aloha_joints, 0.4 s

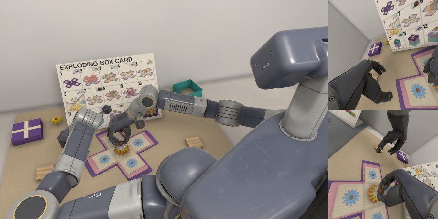R joints -14 68 -57 52 57 -63 -8, 537 205 70, 0 0 -100, 44 90 0, 15, tips 16 32 124, 24 62 125, 6 62 125, -10 41 61, -21 40 55. L joints 66 86 -91 96 54 -69 61, 544 361 107, 0 0 -100, -91 -42 0, 60, tips 15 -9 125, 24 -85 126, 6 -84 125, -10 -40 66, -22 -39 59. Torso joints 538. Camera -149 405 816, 67 -38 -64, -48 -87 2
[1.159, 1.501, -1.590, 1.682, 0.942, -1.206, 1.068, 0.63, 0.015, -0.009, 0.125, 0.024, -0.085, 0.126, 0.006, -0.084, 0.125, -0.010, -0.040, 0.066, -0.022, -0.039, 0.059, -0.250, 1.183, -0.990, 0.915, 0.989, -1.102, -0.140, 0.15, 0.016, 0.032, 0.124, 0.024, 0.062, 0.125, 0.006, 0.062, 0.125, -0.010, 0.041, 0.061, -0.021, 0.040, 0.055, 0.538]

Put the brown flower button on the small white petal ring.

[1.159, 1.500, -1.591, 1.682, 0.942, -1.205, 1.068, 0.63, 0.015, -0.009, 0.125, 0.024, -0.085, 0.126, 0.006, -0.084, 0.125, -0.010, -0.041, 0.065, -0.021, -0.039, 0.059, -0.244, 1.172, -1.019, 0.901, 1.003, -1.068, -0.148, 0.00, 0.016, 0.035, 0.124, 0.023, 0.060, 0.124, 0.006, 0.060, 0.124, -0.010, 0.041, 0.061, -0.021, 0.040, 0.055, 0.539]
